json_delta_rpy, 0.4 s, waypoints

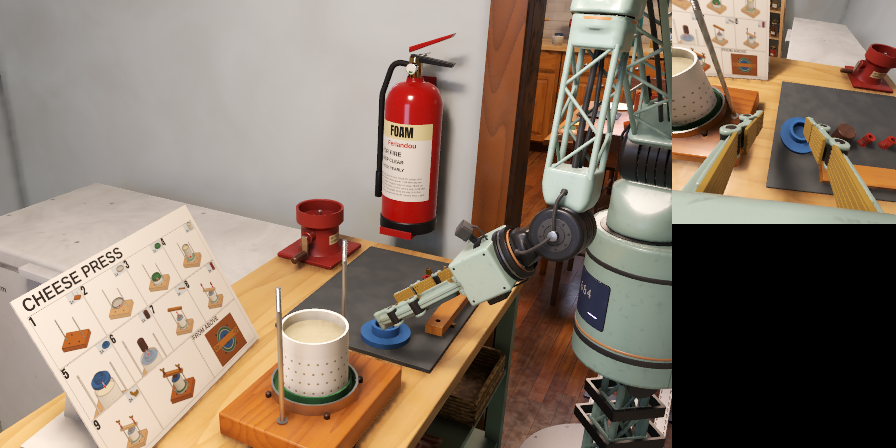R 664 235 981, 63 -47 -61, -60 -80 -1, 77. Base. Camera 938 1283 1582, -14 -92 -38, -99 15 1

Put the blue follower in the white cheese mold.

{"arm": {"position": {"x": -13.6, "y": -43.4, "z": -24.9}, "rotation": {"roll": -0.5, "pitch": -0.1, "yaw": -0.8}}, "base": {"forward": 0.0, "left": 0.1, "turn_left": 0.0}}
